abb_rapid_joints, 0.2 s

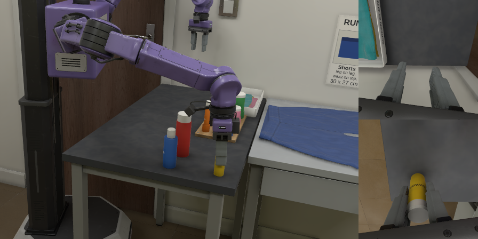R joints 114 67 46 69 -50 -82 26, 536 -554 52, 7 -1 -100, 11 99 0, 27. L joints 154 17 13 97 -3 -73 99, 517 244 212, 0 0 -100, -88 47 0, 40. Torso joints 697. Base. Camera 368 -1539 517, 5 94 -34, 100 -2 7
T_ROB_R: MoveAbsJ [113.8,66.7,46.0,69.1,-49.6,-81.9,26.1], vmax, fine, tool0;
T_ROB_R: g_MoveTo 27.4;
T_ROB_L: MoveAbsJ [154.3,16.6,13.4,96.9,-2.9,-73.3,99.1], vmax, fine, tool0;
T_ROB_L: g_MoveTo 40.0;
Set_torso [696.6];
Set_base [0.0,0.0,0.0];

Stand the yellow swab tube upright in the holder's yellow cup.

T_ROB_R: MoveAbsJ [117.3,67.3,45.9,69.9,-48.8,-85.9,27.9], vmax, fine, tool0;
T_ROB_R: g_MoveTo 24.5;
T_ROB_L: MoveAbsJ [154.4,16.6,13.4,97.0,-2.9,-73.2,99.1], vmax, fine, tool0;
